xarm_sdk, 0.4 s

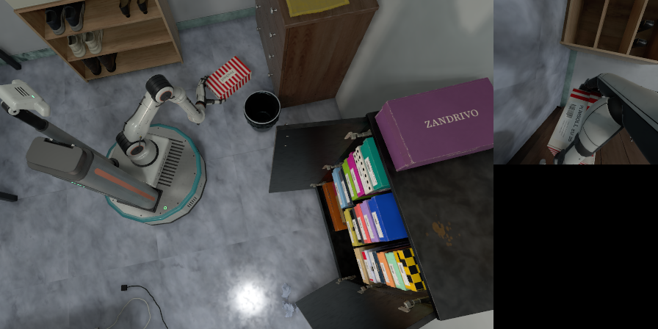R 611 -241 282, 71 -52 -47, 59 81 0, 136, tips 22 -18 172, 31 153 173, 6 152 174, -17 159 166, -40 150 144. Base. Camera -288 -787 1987, 26 12 -96, 27 -96 -5
arm.set_servo_cartesian([611.1, -240.9, 282.1, -179.8, 61.9, 144.2])
arm.set_gripper_position(850)
arm.move_thumb(21.7, -17.9, 172.1)
arm.move_index(30.5, 153.1, 173.0)
arm.move_middle(6.0, 152.4, 173.8)
arm.move_ring(-17.3, 158.5, 166.4)
arm.move_little(-39.5, 149.6, 144.2)
base.move(0.0, 0.0, 0.0)

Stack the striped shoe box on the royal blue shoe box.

arm.set_servo_cartesian([530.5, -290.7, 326.9, -179.3, 62.7, 146.6])
arm.set_gripper_position(836)
arm.move_thumb(16.6, 4.1, 175.1)
arm.move_index(28.9, 131.0, 178.7)
arm.move_middle(6.0, 144.4, 175.8)
arm.move_ring(-16.3, 153.1, 168.7)
arm.move_little(-39.3, 149.1, 145.0)
base.move(-0.1, 0.0, 0.0)
